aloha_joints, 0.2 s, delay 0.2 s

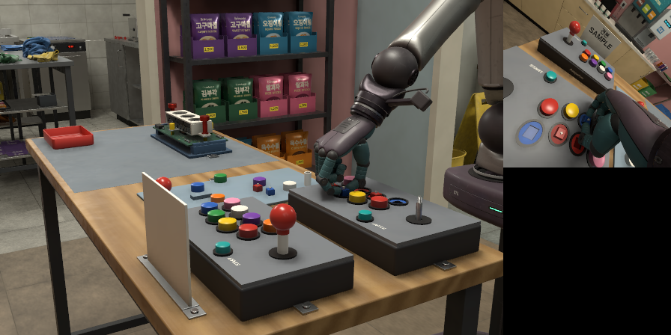R joints 2 14 18 108 -27 24 31, 541 114 43, 0 0 -100, 100 7 0, 4, tips 18 32 107, 18 59 108, 7 43 72, -10 41 65, -22 40 59. Torso joints 506. Camera 1038 923 363, -36 -89 -28, -92 38 -1
[0.035, 0.246, 0.317, 1.890, -0.467, 0.414, 0.548, 0.04, 0.018, 0.032, 0.107, 0.018, 0.059, 0.108, 0.007, 0.043, 0.072, -0.010, 0.041, 0.065, -0.022, 0.040, 0.059, 0.506]

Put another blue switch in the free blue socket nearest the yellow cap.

[0.034, 0.247, 0.317, 1.890, -0.468, 0.414, 0.549, 0.12, 0.018, 0.027, 0.106, 0.017, 0.063, 0.108, 0.007, 0.043, 0.072, -0.010, 0.041, 0.064, -0.021, 0.040, 0.058, 0.506]
